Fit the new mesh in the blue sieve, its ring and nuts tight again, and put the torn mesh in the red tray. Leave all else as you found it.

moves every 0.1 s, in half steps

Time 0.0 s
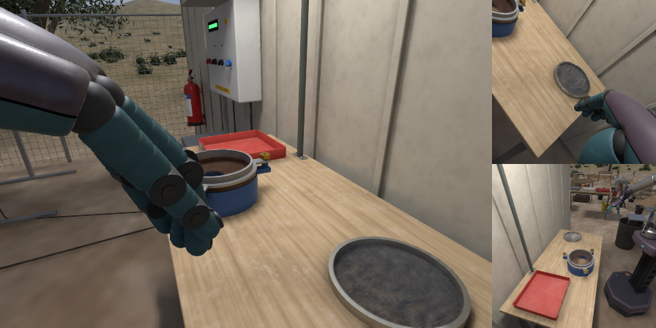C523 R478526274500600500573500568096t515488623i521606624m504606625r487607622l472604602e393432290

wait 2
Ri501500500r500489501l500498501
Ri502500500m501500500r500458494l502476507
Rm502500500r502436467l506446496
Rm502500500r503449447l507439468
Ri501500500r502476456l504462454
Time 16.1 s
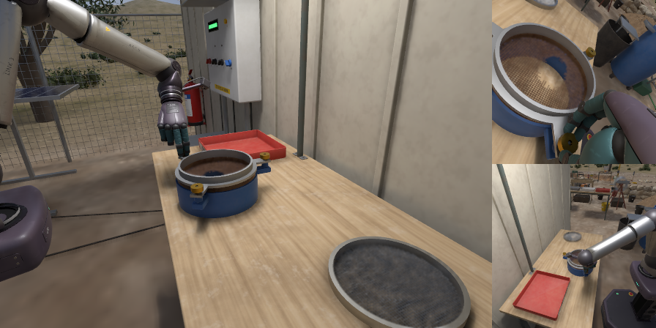C523 R453568434500600500532500405018t515529624i524563625m507561625r490540561l479540554e392474398

R500498498500364500500
R500498498500362498500r500501497l500501498
R500498498500362500500
R498498498500362500500
R498500498500368500500r500501499l500501499
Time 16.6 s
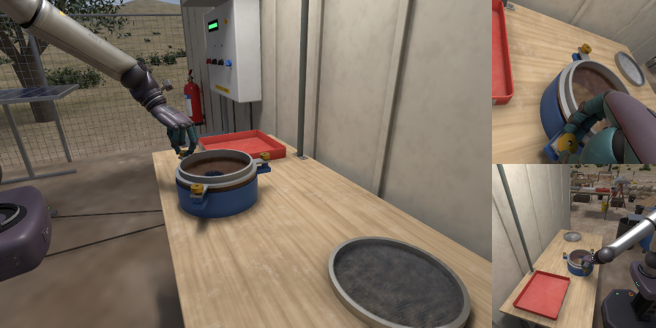C523 R453568434499600499597501475018t516529624i524563625m506561625r490541557l478541552e382466380

R498500498502386498500
R498500498502410500500
R498500498502426500500t500520494r499502499
R498500498502434500500
R498500498502438500500
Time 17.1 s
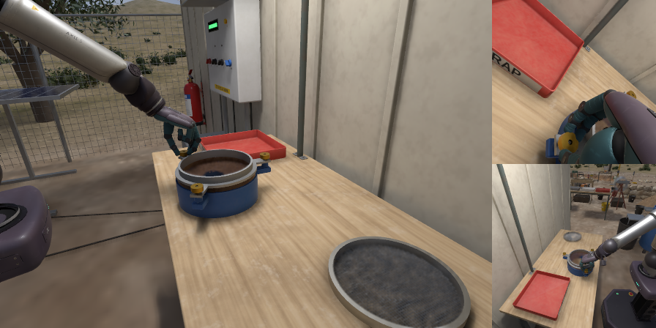C523 R453567434500600499591500542017t516530624i524564625m506561625r490543556l478542551e378464370

R498500498502442500500
R498500498500444502500
R498500498500444502500e538504466
R498500500502442502500
R498500500502432502500t499518494i498488496
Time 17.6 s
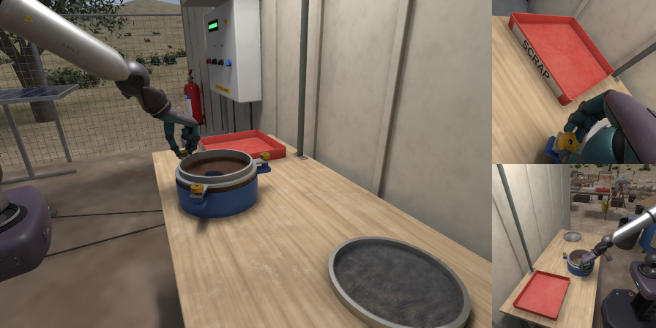C523 R453567434501600498566500575017t516531624i524564625m506562625r490543556l478542551e383464364

R498500500502420502500
R498500500502408504500
R498498500502392504500
R498498498504378504500
R498498498502368504500
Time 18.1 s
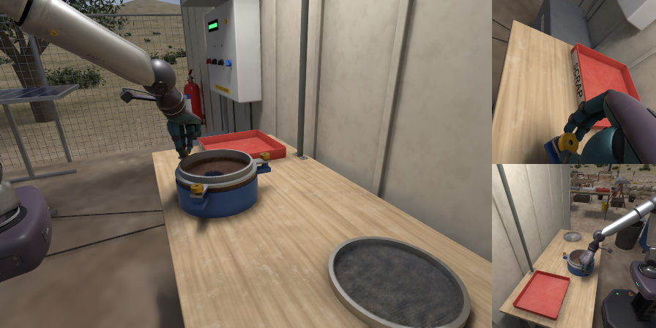C523 R453567434502600498505502600018t514530624i524564625m506562625r490543556l478542551e402470353

R498498498502362504500
R498500498500362504500
R498500498500362504500
R498500496500364502500
R498500496500364502500t502520493i499490497
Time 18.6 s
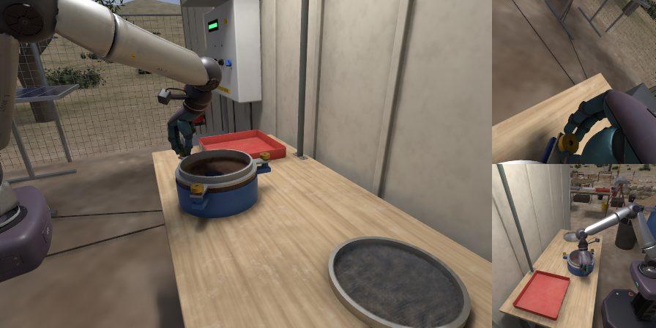C523 R453567434501600500419501559018t514530624i523563625m506562625r490543556l478542551e428487353

R498500496500372502500
R498500498498386502500
R498500498498422500500
R498500498498458500500
hold
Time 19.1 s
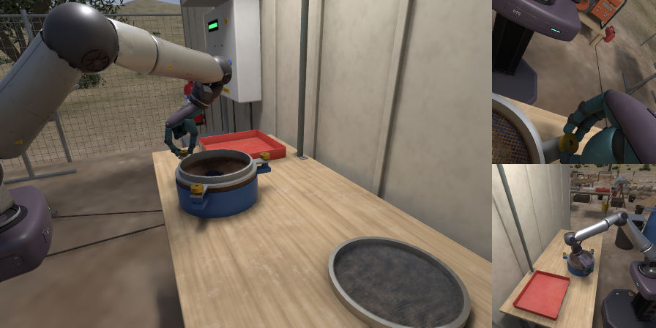C523 R453567434500600500400500491018t514530624i524563625m506562625r490543556l478542551e438497366

hold
hold
R498500496500502500500t502515496i499493498m500493498
R498500496500504500500t500505499i500498499m500498499
R498500496500506500500t500499500i500501500m500501500
R498500498500512500500t500497500i500503500m500503500
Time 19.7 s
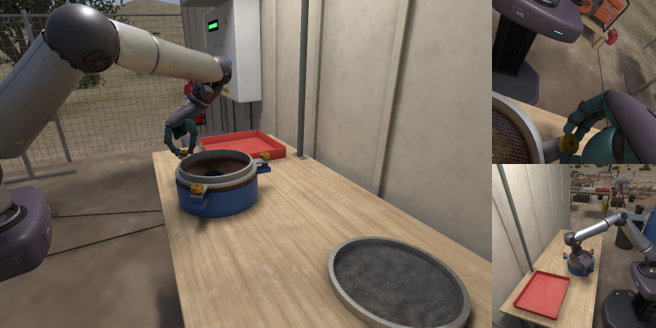C523 R453567434500600500400500491020t513528624i524563625m506562625r490543556l478542551e438497366

R498498498500538500500t500496500i500505500m500505500
R500498498500572500500t501494500i500507500m500509500r500498504l501498503
R498494498500604500500r500499503l500499503
R498494498500624500500t501498500i499503501m501504500r500498507l501498506
R498494498502634500500t501500500r500500504l500499504
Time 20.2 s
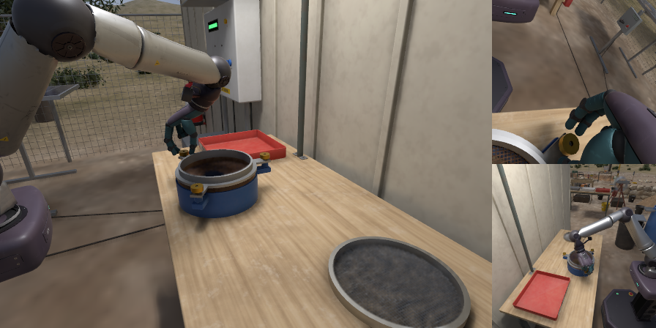C523 R453567434500600499408500540034t514522624i524571625m506572625r490542560l478540555e432490357

R500496498502638500500l500500503
R500496500502638500500r500500502l500500502
R500496500502638500500r500500502
R498496500500640498500r500500502l501499502
R498498498500638498500r500500502l501500501
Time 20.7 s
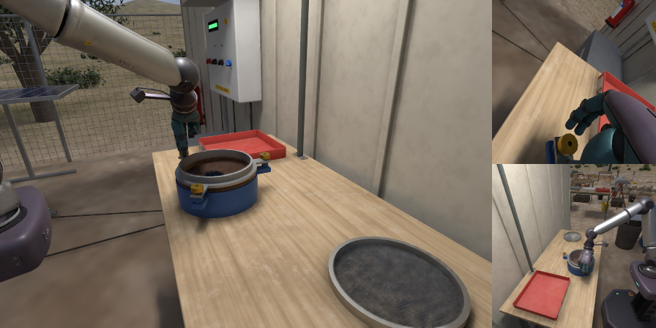C523 R453567434500600499482500598034t515522624i523571626m507572625r490541564l478539559e409474350

R498498498500626498500l501500501
R500500498502612498500r500499501
R500498498502598498500
R500498498500582498500
R498496500500570498500
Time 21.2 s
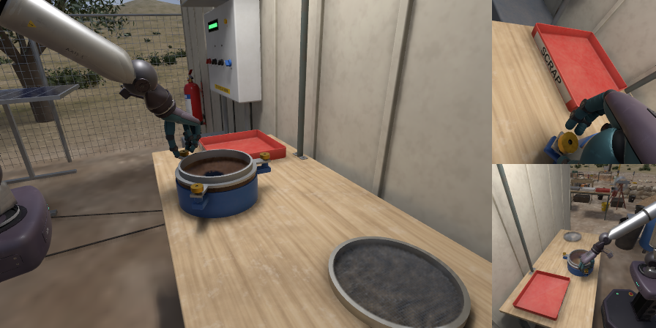C523 R453567434500600499554501584034t515522624i523571626m507572625r490540566l479539560e386465362

R498496500500562498500
R498496500502560500500
R500496498502560500500
R500498498500564500500
R500498498500566498500
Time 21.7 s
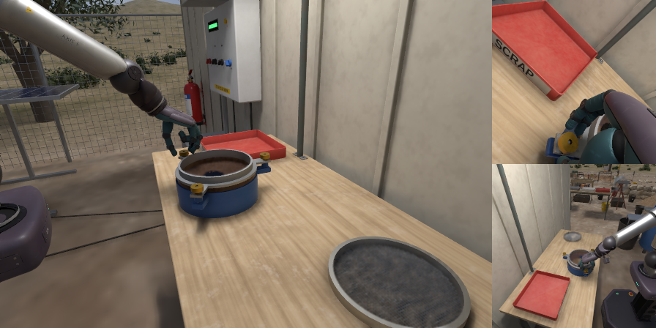C523 R453567434499600500587501549034t515522624i523571626m507572625r490540566l479539560e378464368

R502498500500568498500
R502496500500576498500
R502498498500596498500
R500498498500618498500e526514571
R500500498500632498500
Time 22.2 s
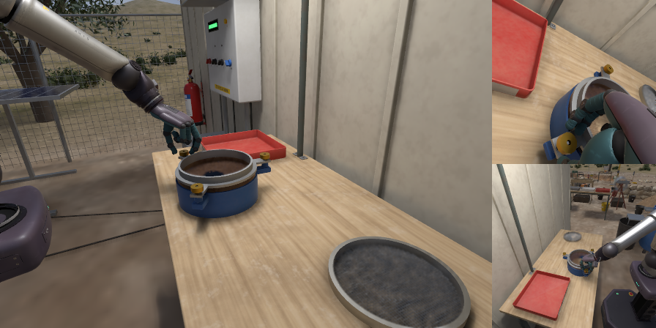C523 R453567434500600500600500490034t515522624i523571626m507572625r490540566l479539560e380465376

R500500500500638498500
R498502500500638500500
R498504498500638500500
R496504498500638502500
R496504498500634502500
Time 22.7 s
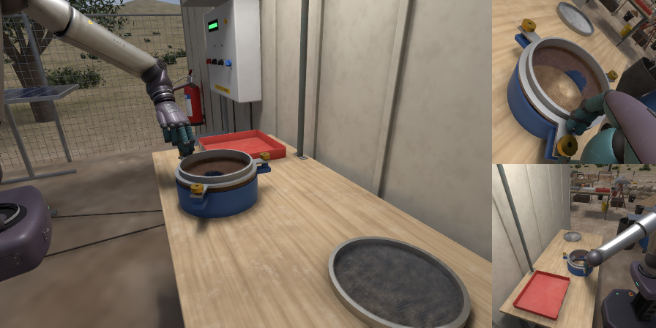C523 R454567434501600500547500412034t515522624i523571626m507572625r490540566l479539560e390472396

R496504500500626502500
R498502498500606502500
R498502498502568502500
hold
hold
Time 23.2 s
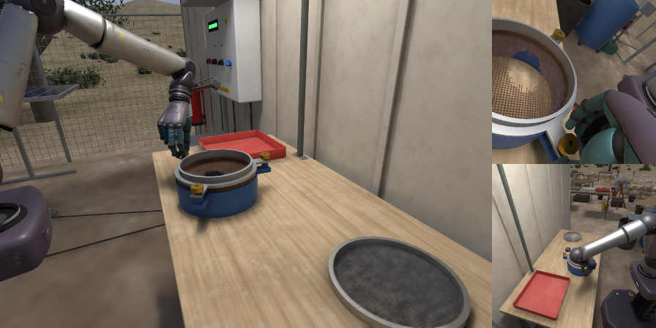C523 R453567434501600500483500402034t515522624i523571626m507572625r490540566l479539560e398480405

hold
hold
Rt500505500i500494500m500495500
hold
Ri500494500m500495500
Rt500501500i500494500m500495500
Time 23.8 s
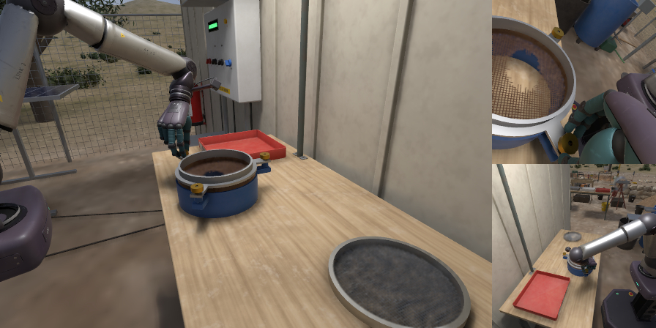C523 R453567434500600500482500402025t515526624i523565626m507567625r490540566l479539560e398480405

Rt500499500i500494500m500495500
Ri500494500m500495500
Ri500499499m500495500
R500500500500500500500t500503500i500496499m500499500
R500500500t501512498i499493498m499496498r500500498l500500498
Rt502519495i498489497m499492496r500500497
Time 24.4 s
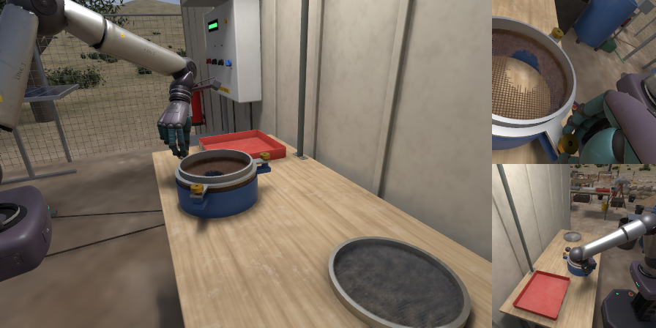C523 R453567434500600500482500402020t515527624i524561626m506562625r490540565l479539559e398480405

R500500498500486500500t502521493i498487495m499490495l501500497
R500500498500454500500t502520494i498486495m500489495r500500497
R498498498500418500500t501514496i498488496m500492497r500500497l501501497
R500498498500388500500t501516496m500492497
R500498498500372500500t502518495m499491497r500500497l500500498
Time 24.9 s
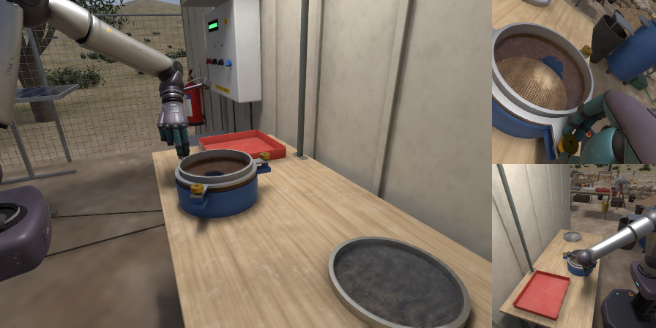C523 R453568434500600500527500404019t515527624i524561626m506561625r490540561l479540555e393476401

R500498500500364500500t502521494i497487496m499490496l500500498
R498498500500362500500t502522493i497486495r500501497l500500498
R498498500500362500500l500501498
R498498498500362500500i498486495r500501498l500501498
R496498498500360500500
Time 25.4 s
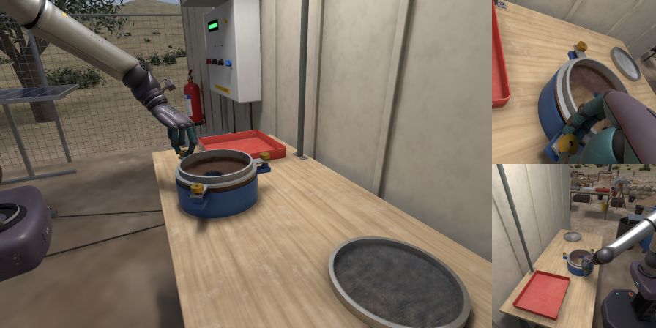C523 R454567434499600500595501469018t515527624i524560626m505561625r490541557l478541552e383467384

R496498498500370498500
R496498498502392498500r500501499l500501499
R496500496502414500500
R496500496502428500500
R496500496500434500500
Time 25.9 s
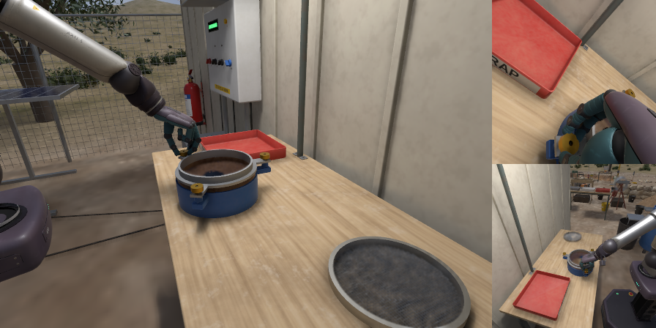C523 R453567434500600500592500539018t515528624i524561626m505561625r490542556l478542551e378464371

R496500496500438500500
R496500496500442500500
R498500496500444500500e530502467
R498500496500444502500
R498500496502440502500
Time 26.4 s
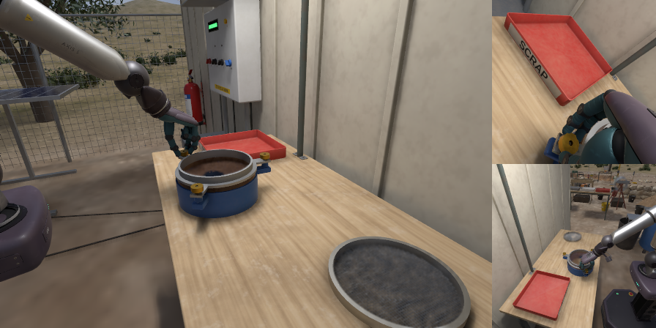C523 R453567434501600499571500570018t515528624i524561626m505561625r490542556l478542551e382464366

R498500496502430502500
R498498496502418502500
R498498496502404502500
R498498496502388502500
R498498496502374502500
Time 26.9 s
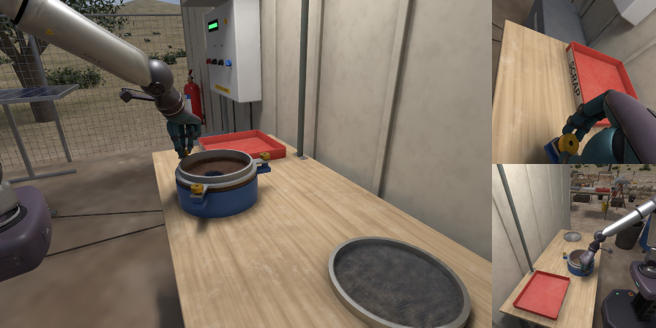C523 R453567434501600499511501599018t515528624i524561626m505561625r490542556l478542551e397468356

R498498496502366502500
R498498496500362504500
R498498496500362502500
R500498496500362502500
R500498496500364500500
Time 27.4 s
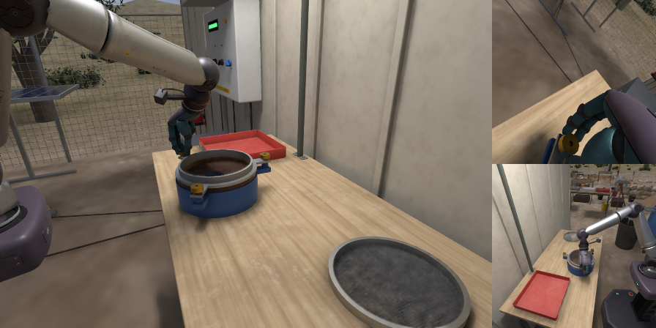C523 R453567434501600500429500571018t515528624i524561626m505561625r490542556l478542551e424483353

R500498496498366500500
R500498496498374500500
R500498498498392502500t501521494i497485495m500489495r499501500
R500498498498430502500
hold
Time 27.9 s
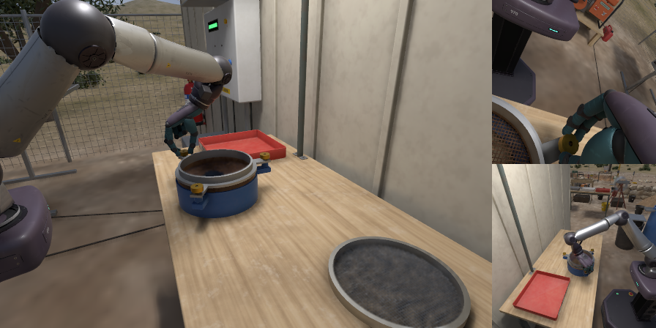C523 R453567434500600500400500492018t514528624i524560626m506561625r490543556l478542551e437496366

hold
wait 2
Rt501514496i498491497m500493497
R500498498500504498500t500503499i500498499m500498499
Rt500498500i500501500m500501500
R500498498500512498500t500496500i500503500m500503500
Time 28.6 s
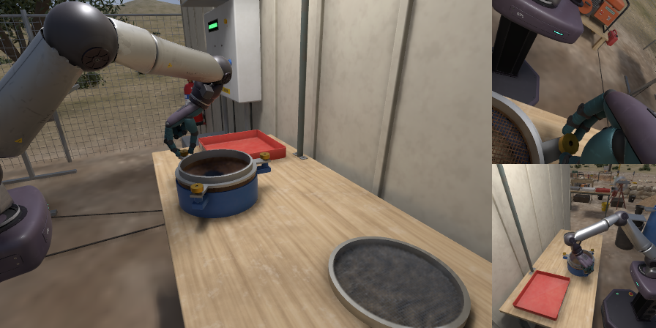C523 R453567434500600500400500490020t514527624i525562626m506563626r489543556l478542551e437496367

R498498498500540500500t500494500i500508500m500506500r500500501l500500501
R498498498500574500500t501493500i500512499m500509499r500499502l500498504
R498496498502606500500t501498500i499509499r500498506l500499503
R498494498502624500500i499503499m500503500r500499504l501499504
R498494498502634500500l501500502
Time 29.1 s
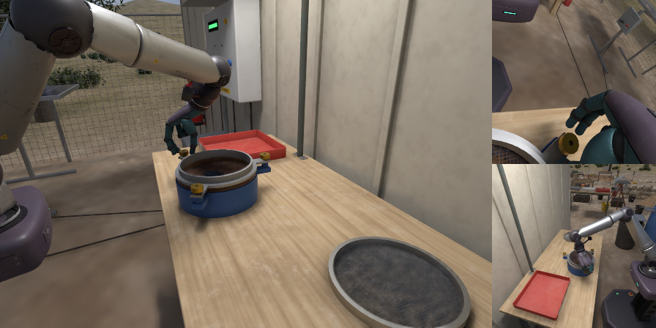C523 R453567434500600500408501540036t515521624i524573625m506572625r490541561l478541554e431489358

R498496498500638500500i500498500r501498503l501498504
R498496498500638500500r501498504
R498496498502638500500l501499503
R498498498502640500500r500500502
R498498498502638498500l500500501
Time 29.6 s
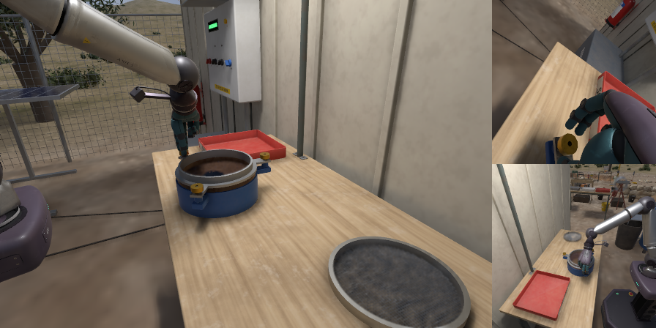C523 R453566434500600499482500598034t515522624i524571625m506572625r491539565l479539559e408473351

R500498498500624498500r499501501l500500501
R500500498500610498500
R500500498500596498500
R498498498500582498500
R498496498502570498500
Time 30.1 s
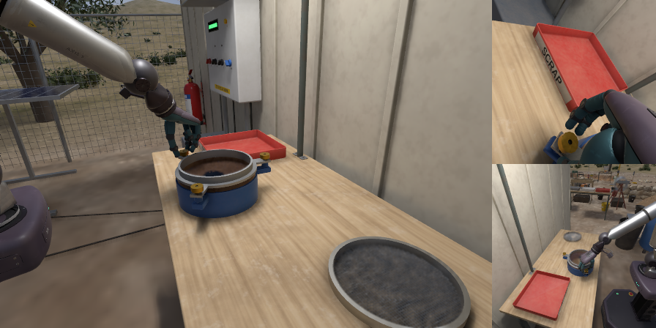C523 R453567434500600499558501582034t515522624i524571625m506572625r490540566l479539560e386464362

R498496500502562498500
R498498498502558500500
R498496500500558500500
R500498498500562500500
R500498500500566498500
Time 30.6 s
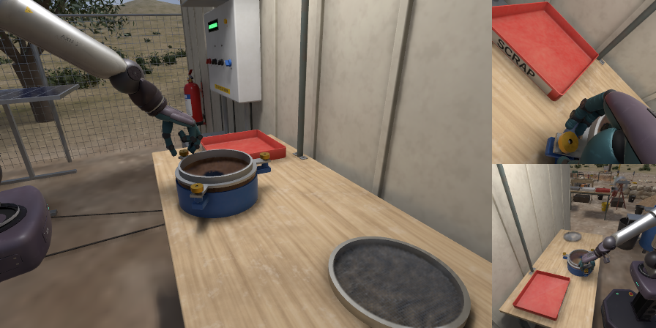C523 R453567434499600500586501550034t515522624i524571625m506572625r490540566l479539560e378463368

R502496500500568498500
R502496500500576498500
R502496498500596498500
R500498498500618498500e524514571
R500498498500632498500
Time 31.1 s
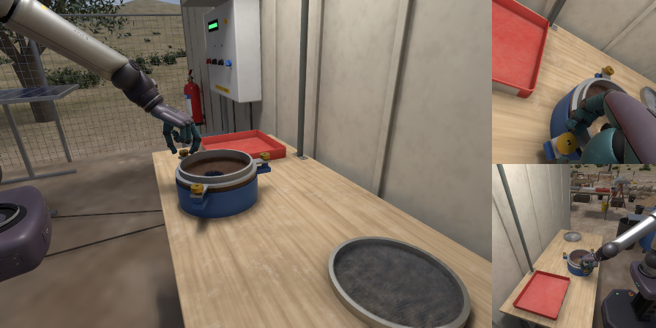C523 R453566434500600500600500492034t515522624i524571625m506572625r490540566l479539560e380465376

R500500500500636498500
R498502498500638500500
R498504498500638500500
R496504498500638502500
R496504498500636502500
